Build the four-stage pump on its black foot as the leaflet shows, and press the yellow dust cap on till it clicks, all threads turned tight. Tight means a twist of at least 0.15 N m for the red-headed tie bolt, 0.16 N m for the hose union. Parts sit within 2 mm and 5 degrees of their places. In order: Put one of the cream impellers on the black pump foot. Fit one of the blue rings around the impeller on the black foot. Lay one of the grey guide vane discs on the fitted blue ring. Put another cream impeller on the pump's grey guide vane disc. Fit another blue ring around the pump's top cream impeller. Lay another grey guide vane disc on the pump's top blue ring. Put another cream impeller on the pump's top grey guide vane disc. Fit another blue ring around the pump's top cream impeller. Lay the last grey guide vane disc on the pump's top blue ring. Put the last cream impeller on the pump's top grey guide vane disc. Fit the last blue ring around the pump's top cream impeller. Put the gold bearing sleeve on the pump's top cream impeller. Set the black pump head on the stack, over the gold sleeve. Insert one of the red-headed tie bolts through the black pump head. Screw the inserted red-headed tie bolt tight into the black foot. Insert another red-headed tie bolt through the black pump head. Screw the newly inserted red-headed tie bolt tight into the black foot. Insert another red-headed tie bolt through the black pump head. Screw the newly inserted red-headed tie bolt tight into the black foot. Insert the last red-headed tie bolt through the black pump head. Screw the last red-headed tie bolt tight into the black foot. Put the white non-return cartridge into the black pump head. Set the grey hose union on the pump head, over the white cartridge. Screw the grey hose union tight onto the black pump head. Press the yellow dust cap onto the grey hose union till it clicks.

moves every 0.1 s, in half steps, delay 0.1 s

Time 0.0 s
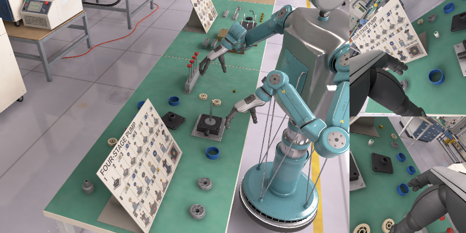C538 R549696593500600500402500480096t515488623i521606624m504606625e595686656 L567696492500600500598500520096t515512623i521394624m504394625e632677444

hold
Lm500502500
Li498500500m500519499
Li496500500m500544485
Li495500500m501556462
Lm502542456
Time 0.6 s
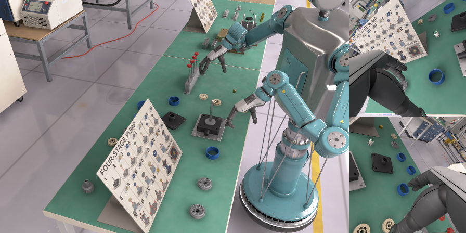C538 R549696593500600500402500480096t515488623i521606624m504606625e595686656 L567696492500600500598500520081t515512623i518394624m504438610e632677444

Li498500500m502519468
hold
Lm500502493
Li500501500m500500495
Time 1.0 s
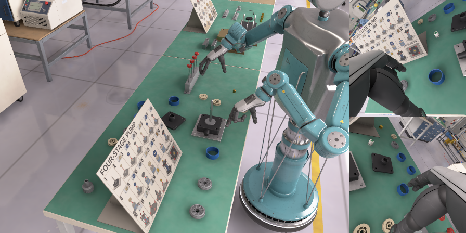C538 R549696593500600500402500480096t515488623i521606624m504606625e595686656 L567696492500600500598500520072t515512623i516395624m506457578e632677444

R489490512498496499500 L504506518503508499500t500494501i500506501
R474474534496490498500 L513516545505522498500t500489501i500511501
R454458557494486499500 L520526574510536498500t500488501i499514501
R441446575492482498500 L527534595513548497500t500487500i500514500
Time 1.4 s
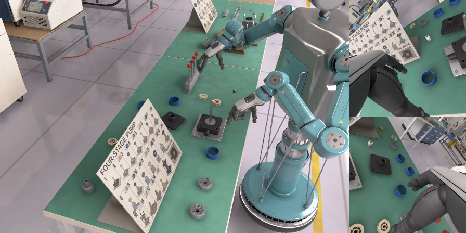C538 R543691599501600498403500474096t515488623i521606624m504606625e595681662 L569699501501600504600499505056t515502624i516406625m506456574e632680445

R433438585492478498500 L530538608514554498500t500488500i500513500
R431436586492476498500 L531540610515554497500t500488500i500505500
R431436586490478497500 L530540612515554497500t500494500i500505500
R432438584491478495500 L530540612516554495500t500495500
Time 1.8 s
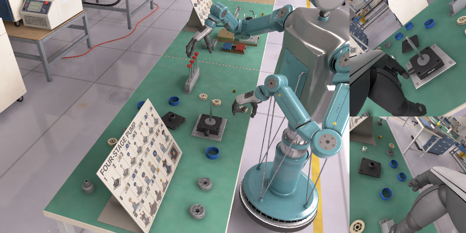C538 R529677617504600491409500458096t515488623i521606624m504606625e594670670 L576707525507599512594498465038t515489624i515417625m506456574e631686452

R442446573493480496500 L530540612514556494500t500495500i500507500m500500499
R455458556496486500500 L528540611513556493500t501481498i501520498m500500497
R473476535497492501500 L528540611512554490500t500499500i500503500m500501500
R490490515 L528540611511554488500i500494500m500500501
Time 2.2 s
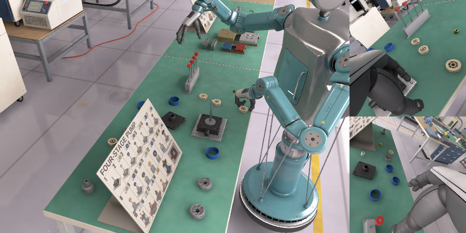C538 R519668630507599488415500448096t515488623i521606624m504606625e589663670 L583716550519597516572498430019t516478624i516431625m506456573e624692464

L527540613511556488500i499489501
L527538613510554489500
L524534601509546491500
L519526577508536493500t500501500
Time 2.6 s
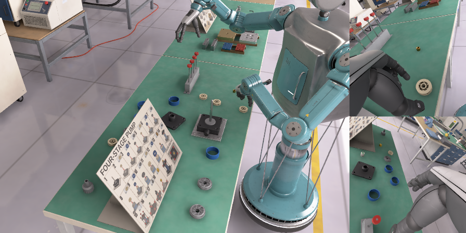C538 R519668630507599488415500448096t515488623i521606624m504606625e589663670 L590724573532594513540499408033t515486624i515420626m506456574e615693482

L510516546505522496500
L504506518503510499500
hold
hold
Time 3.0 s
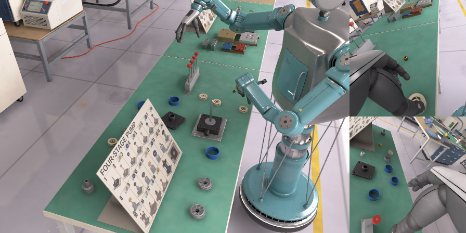C538 R519668630507599488415500448096t515488623i521606624m504606625e589663670 L591726579536593511529500404033t515487624i515420626m506456574e613693488

L498504499
L495524497
L491542495
L493548496
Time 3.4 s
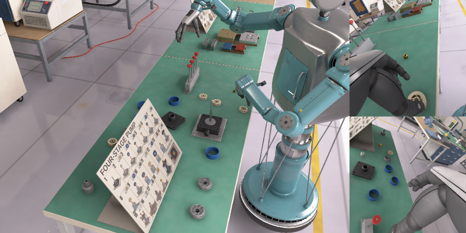C538 R519668630507599488415500448096t515488623i521606624m504606625e589663670 L590731578536593511530500405033t515487624i515420626m506456574e614694488

L498546499
L500544500
L500540500
L501524498
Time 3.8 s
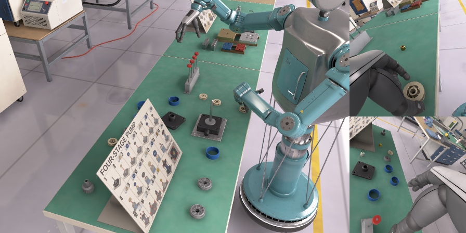C538 R519668630507599488415500448096t515488623i521606624m504606625e589663670 L590740578536593511530500404033t515487624i515420626m506456574e617696489

L500508500
L500502500498500499500
hold
L500502500500500500500
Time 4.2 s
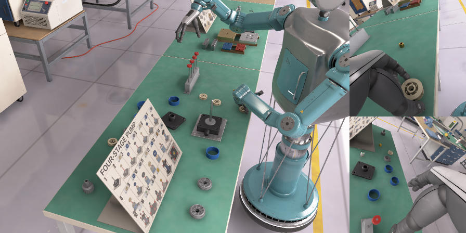C538 R519668630507599488415500448096t515488623i521606624m504606625e589663670 L590741578536593511529500404034t516487624i515420625m506456574e616696489

Lt499497500i500503500
Lt499495500i500505500
hold
Lt500495500i500505500
Lt500496500i500506500
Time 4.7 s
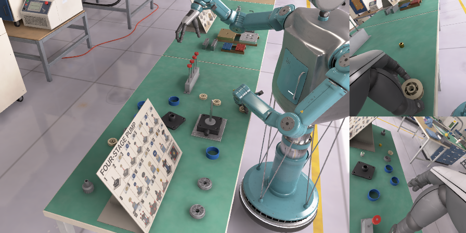C538 R519668630507599488415500448096t515488623i521606624m504606625e589663670 L590741578536593511530500404028t516484624i515424626m506456574e617696489

Lt500496500
Lt499496500i500506500
Lt499498499i500504499
L501502498t500492499i501509498m500500498
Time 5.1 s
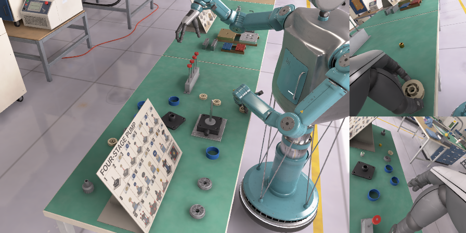C538 R519668630507599488415500448096t515488623i521606624m504606625e589663670 L590741578536593511530500404025t516482625i515427626m506456574e617696489

Lt501486497i502514496m500500497
Lt501484497i502515496m500500497
L500498500t501483497i502515497m500500497
L500494500i501515497m500500497
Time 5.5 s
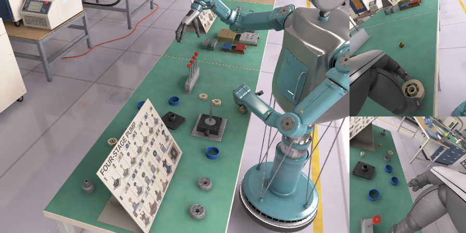C538 R519668630507599488415500448096t515488623i521606624m504606625e589663670 L590741578536593511530500404023t516481624i516429625m506456571e617696489

L500482500t500489498i500510498m500500497
L498468499t500494499i500507499m500500497
L495448493m500500497
L492428485500504500500m500500497
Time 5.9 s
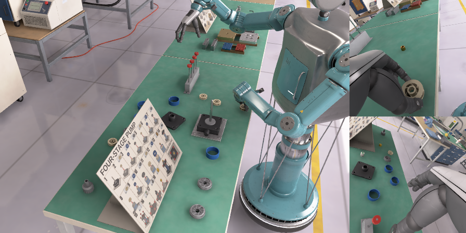C538 R519668630507599488415500448096t515488623i521606624m504606625e589663670 L590734577536593511530500405024t515481624i515428625m506456567e615695488

L483412467500508500500t501492499m500500497
L477402450501510498500t501490499i501510498
L472398441499512497500t501489498i502511497m500499498
L472398441498512499500t501487498i502513497
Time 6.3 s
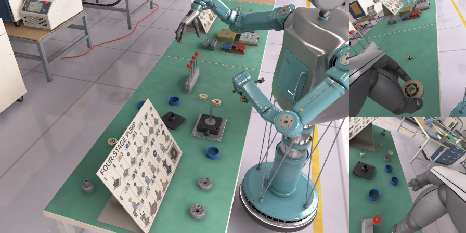C538 R519668630507599488415499448096t515488623i521606624m504606625e589663670 L585714568536593509523500403023t516481624i515429625m506456564e608687481

L471398442500512500500t501485497i502514497
L473402443501512498500t501484497i502515497m500500499
L477420452499510497500
L483442467498506499500
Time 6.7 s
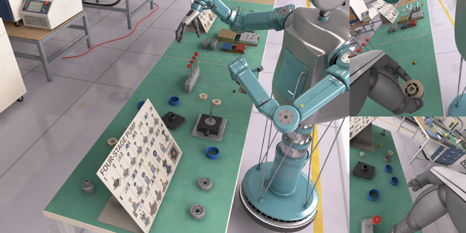C538 R519668630507599488415499448096t515488623i521606624m504606625e589663670 L580694556537593506515500401023t515480624i516429625m506455563e602677476

L491468482500504500500
Lt501489498i500511498
Lt501493499i500507499
hold
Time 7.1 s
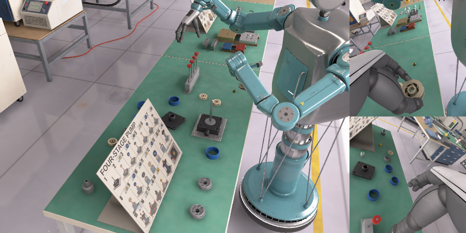C538 R519668630507599488415500448096t515488623i521606624m504606625e589663670 L578690554537593505514500401024t516481624i515428626m506455563e601675475

Lm500500501 B501501499
B506505494
B516512486
B528520476
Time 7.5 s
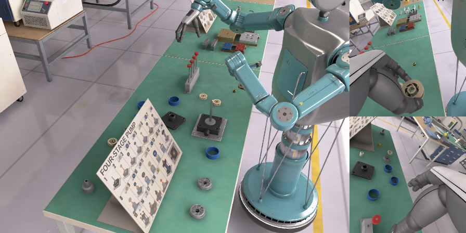C538 R518667631506599487414499450096t515488623i521606624m504606625e588663668 L576690553537593504512500401024t516481624i515428626m506455563e596675473

B538527467
B545531462
B547533460
B546532460
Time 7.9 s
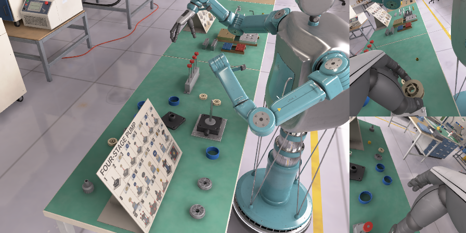C538 R510668629505599487408499460096t515488623i521606624m504606625e585663660 L559690546537593500500500400024t516481624i515428626m506455564e570675465

B543530462
B536525468
B526519477
B515511487
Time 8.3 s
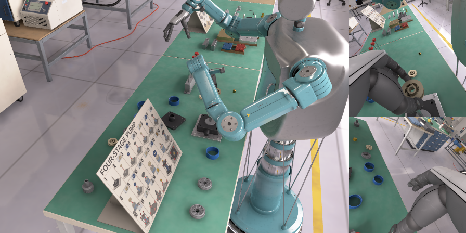C538 R503668630504599487405500469096t515488623i521606624m504606625e581663652 L543690542537593496490500400024t516481624i515428626m506455564e547675460

hold
hold
L504524505502498501500 B500500500
L502550505
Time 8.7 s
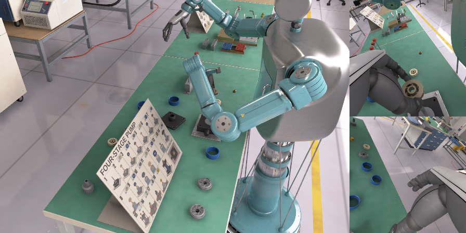C538 R504667631504599486405499470096t515488623i521606624m504606625e580663652 L543692542537593497490500400024t516481624i515428626m506455564e546676460

L497554501
L500544500
L502550501499498502500
L500564500
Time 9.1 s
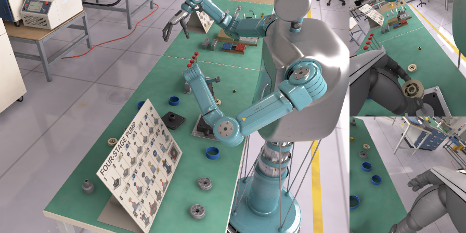C538 R503668630504599487405499470096t515488623i521606624m504606625e580663652 L543703542537593497491501400024t516481624i515428626m506455564e549680459

L500574500
L500576500
L500576500
L500574500
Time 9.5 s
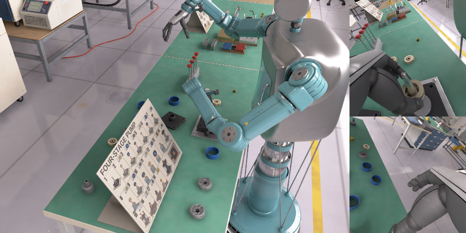C538 R503668630504599487405500470096t515488623i521606624m504606625e580663652 L543719542537593497491500400024t516481624i515428626m506455564e554686459

L500558500t500492499
L500540500
L500526500t500493499
L500518500
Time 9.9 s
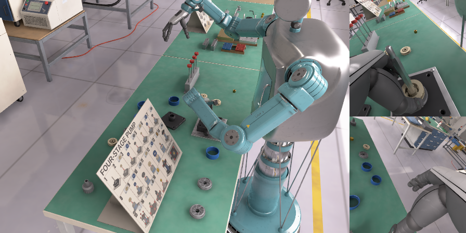C538 R503668630504599487405500470096t515488623i521606624m504606625e580663652 L543729542537593497491500400024t516481624i515428626m506455564e557689459

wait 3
Lt500496499i501504499
Lt501500500i500501500
Lt500501500i500499500
Lt500502500i500498500
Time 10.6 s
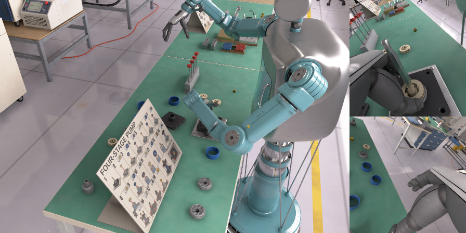C538 R503668630504599487405500470096t515488623i521606624m504606625e580663652 L543730542537593497491500400026t516482624i515428626m506455564e557689459

Lt500502500i500498500
Lt500503500i500497500
Lt500508500i500491500m500501504
L497494501t499511500i500487500m500500506
L490482502t499508500m500500506
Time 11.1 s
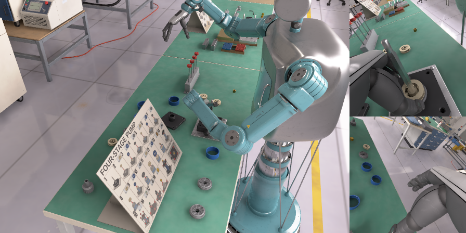C538 R503668630504599487405500470096t515488623i521606624m504606625e580663652 L543730542537593497491500400034t516488624i515421626m506456566e557689459

L480468503m500500506
L462448503m500501505
L446432499
L446434483500498500500
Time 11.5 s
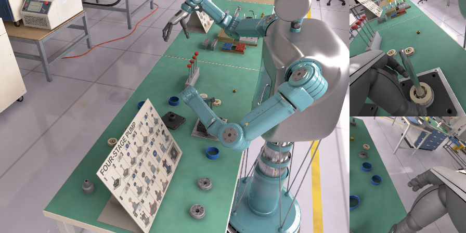C538 R503668630504599487405500470096t515488623i521606624m504606625e580663652 L537721543537593497491500400044t515494624i515413626m506457573e552684462

L460450459500496500500m500500501
L490484427500492500500
L519518402500488500500
L535536390498488499500
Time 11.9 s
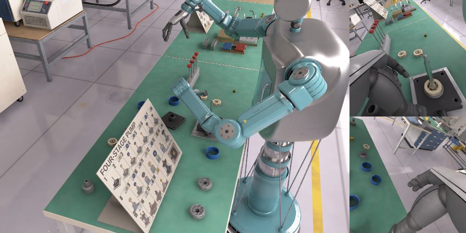C538 R503668630504599486405499470096t515488623i521606624m504606625e580663652 L531714532536593499496501400044t515494624i515413626m506457574e554683449

L536536388499488497500
L535534390499488497500
L535534394498488499500e568488404
L529528414500492500500
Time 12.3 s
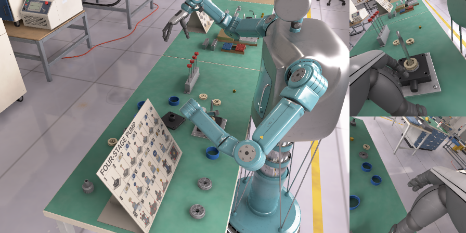C538 R503668630504599486405499470096t515488623i521606624m504606625e580663652 L539721508537593502506500400044t515494624i515413626m506457574e569683427

L521520439501494498500
L510510467
hold
hold
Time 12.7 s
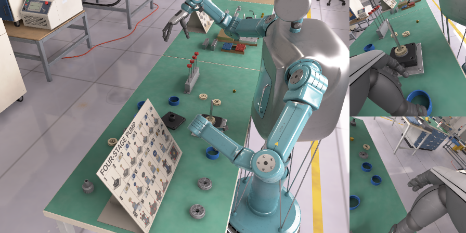C538 R503668630504599486405499470096t515488623i521606624m504606625e580663652 L542725496537593504510501400044t515494624i515413626m506457574e575682420

hold
L498538499
L498570499
L500574500
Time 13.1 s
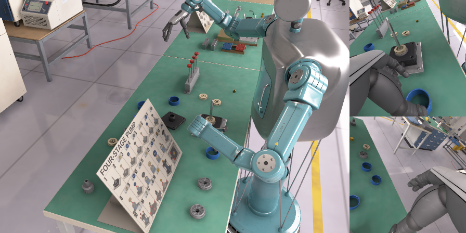C538 R503668630504599487405500470096t515488623i521606624m504606625e580663652 L542730496537593504509500400044t515494624i515413626m506457574e575684422

L500556500
L500532500
L500510500499500502500
hold
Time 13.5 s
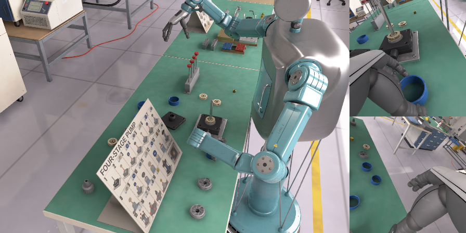C538 R503668630504599487405500470096t515488623i521606624m504606625e580663652 L542740496537593504509500400044t515494624i515413626m506457574e576686424

hold
Lt500495500i500504500
hold
Li500504500
Lt500496500i500504500
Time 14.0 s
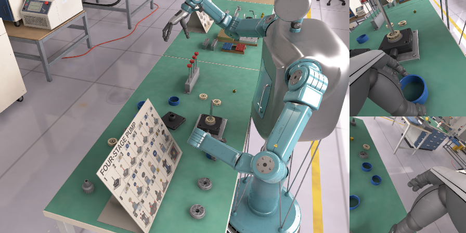C538 R503668630504599487405500470096t515488623i521606624m504606625e580663652 L542740496537593503509500400038t515490624i515417626m506457574e576686424

Lt500496500i500504500
Li500504500
Lt500501500i500501500
Lt501495500i501506500m500500499
Lt501488499i501512499m500500497
Lt501484498i501516498
L500498500m500500497
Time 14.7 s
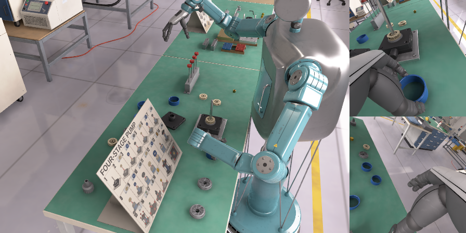C538 R503668630504599487405500470096t515488623i521606624m504606625e580663652 L542740496537593503509500400033t515487624i515421626m506457572e576686424

L500494500t500483498i501517497m500500497
L500482500m500500497
L499468502m500500497
L500446504m500500497
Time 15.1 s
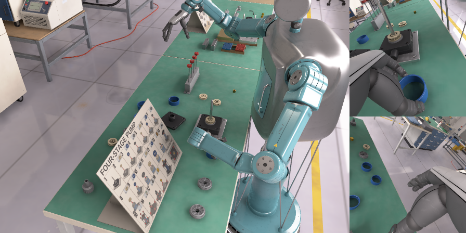C538 R503668630504599487405500470096t515488623i521606624m504606625e580663652 L542737496537593503509500400033t515487624i515421625m506457569e576685423

L501424512
L500404522m500500497
L501390532
L500384538
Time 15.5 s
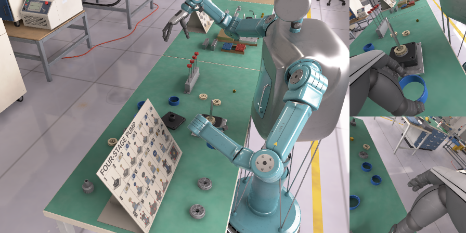C538 R503668630504599487405500470096t515488623i521606624m504606625e580663652 L542720500537593503509500400033t515487624i515421625m506456566e571681422

L500386538m500499498
L501388541
L501394550
L502430578501500498500
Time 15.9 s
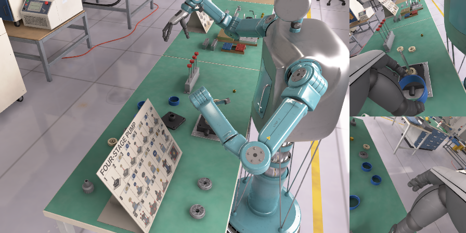C538 R503668630504599487405500470096t515488623i521606624m504606625e580663652 L542695509537593503509500400033t515487624i515421625m506456563e559675428

L502472605
L503506616
L502524614
L502530591
